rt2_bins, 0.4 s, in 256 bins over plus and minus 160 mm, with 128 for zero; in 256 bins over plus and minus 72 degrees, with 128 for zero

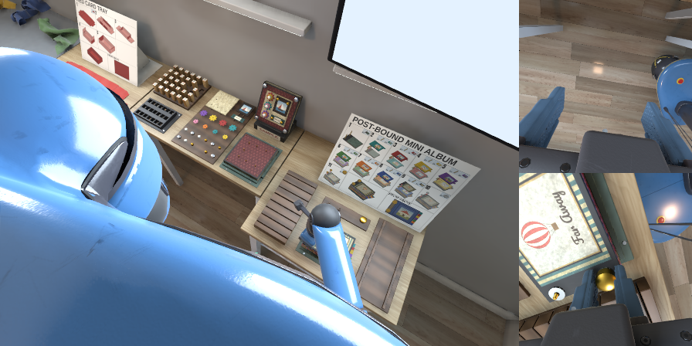R 352 3 78, 0 0 -100, -98 21 0, 23. L 258 698 200, 0 0 -100, 0 -100 0, 94. Base. Camera 85 34 938, 40 25 -88, 54 -84 0

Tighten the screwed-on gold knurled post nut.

0 128 128 128 128 128 85 255 128 128 128 128 128 128 0 128 128 128
